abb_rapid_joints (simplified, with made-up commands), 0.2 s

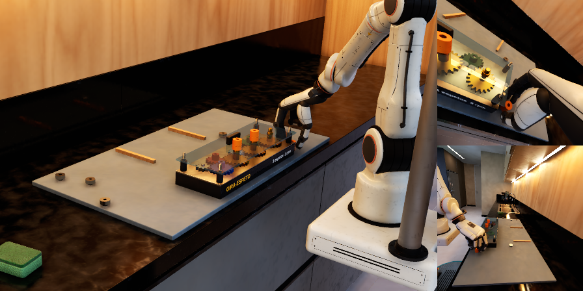R joints 44 -3 135 45 29 -86, 449 -248 45, 0 -1 -100, 99 -17 0, 33, tips 22 39 176, 34 94 178, 9 93 177, -14 57 94, -30 55 84. Torso joints 526. Base. Camera -362 1471 736, 50 -79 -36, -83 -55 5
MoveAbsJ [44.0,-2.9,134.8,44.9,29.1,-85.6], v10, fine, tool0;
g_MoveTo 33.2;
Set_thumb [21.5,39.1,176.3];
Set_index [34.0,93.9,177.8];
Set_middle [9.2,93.3,177.4];
Set_ring [-14.3,57.0,94.0];
Set_little [-30.3,55.2,84.3];
Set_torso [526.0];
Set_base [0.0,0.0,0.0];

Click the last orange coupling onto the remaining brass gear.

MoveAbsJ [44.2,-2.8,135.2,46.5,28.8,-87.2], v40, fine, tool0;
g_MoveTo 33.1;
Set_thumb [21.5,39.2,176.3];
Set_index [33.2,93.4,178.0];
Set_middle [9.2,93.2,177.3];
Set_ring [-14.4,57.1,94.0];
Set_little [-29.9,55.1,84.3];
Set_base [0.0,-0.1,0.0];
